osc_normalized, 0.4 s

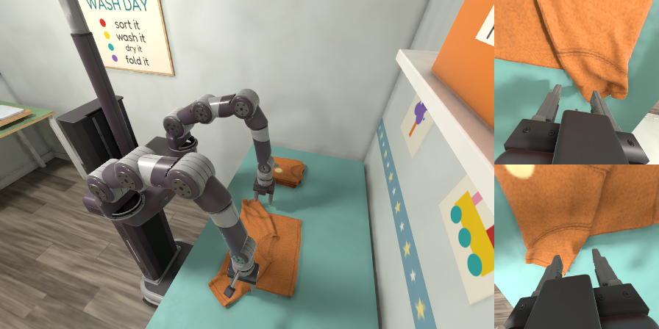R 482 -207 841, -1 0 -100, 100 4 -1, 58. L 445 198 837, -1 0 -100, -100 -4 1, 57. Base. Camera 606 -542 1662, -24 74 -63, 95 31 0

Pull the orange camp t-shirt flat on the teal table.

[0.035, 0.022, -0.209, 0.003, -0.001, 0.006, -0.24, 0.020, -0.014, -0.208, 0.000, 0.000, 0.006, -0.22, 0.000, 0.000, 0.000]
